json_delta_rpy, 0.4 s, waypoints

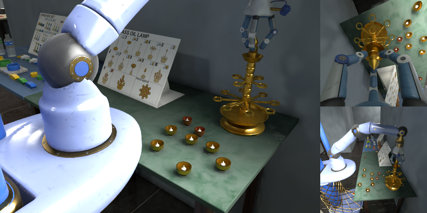R 633 -169 298, 1 -1 -100, -60 80 -1, 33, tips 0 -25 146, 21 12 146, -22 12 147. Base. Camera -232 -447 500, 71 54 -44, 61 -80 0

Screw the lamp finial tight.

{"arm": {"position": {"x": -0.2, "y": 0.0, "z": 0.2}, "rotation": {"roll": 0.0, "pitch": 0.0, "yaw": -0.1}, "grip": 0.17, "thumb": {"thumb_x": 0.0, "thumb_y": 5.0, "thumb_z": 0.0}, "index": {"index_x": -3.5, "index_y": -2.0, "index_z": 0.6}, "middle": {"middle_x": 5.0, "middle_y": -2.0, "middle_z": 0.0}}, "base": {"forward": -0.2, "left": -0.2, "turn_left": 0.0}}
